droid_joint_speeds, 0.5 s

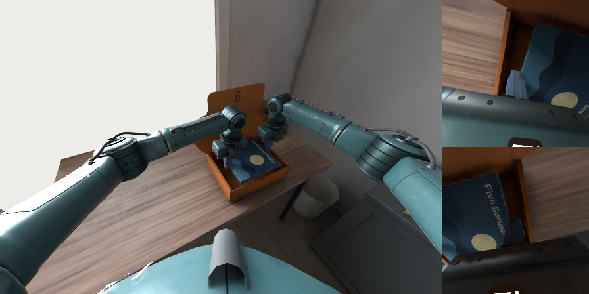R joints 76 23 -78 58 74 -87 6, 605 -182 98, 5 -2 -100, 47 -88 4, 0. L joints 72 3 -77 66 67 -96 88, 512 -11 94, 0 6 -100, 48 -88 -6, 0. Torso joints 312. Base. Camera 113 2 547, 74 2 -67, 3 -100 0

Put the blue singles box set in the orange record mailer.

[-0.20, -0.11, -0.02, -0.24, -0.10, 0.24, -0.11, 1.00, -0.19, -0.07, -0.08, -0.22, -0.14, 0.23, -0.08, 1.00, 0.000, 0.000, 0.000, 0.000]
